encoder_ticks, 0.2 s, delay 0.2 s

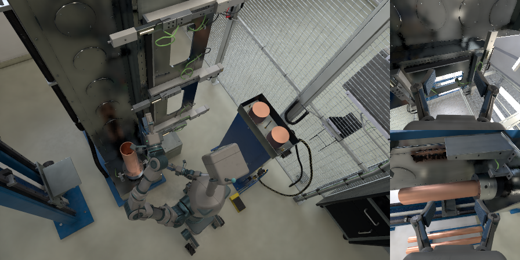R joints -2 16 -39 83 -140 -20 -117, 439 -36 594, 88 46 -9, -11 0 -99, 83. L joints 155 33 -74 78 -112 54 -52, 440 127 1681, 88 -36 32, -34 1 94, 82. Torso joints 275. Base. Camera -35 425 2748, 24 -36 -90, -65 -75 13
2029,2224,1605,2994,457,1820,715,83,3806,2424,1208,2935,775,2665,1461,82,275,0,0,2048

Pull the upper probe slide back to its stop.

2034,2222,1605,2987,459,1823,717,83,3798,2424,1206,2929,775,2658,1456,82,275,18,7,2030
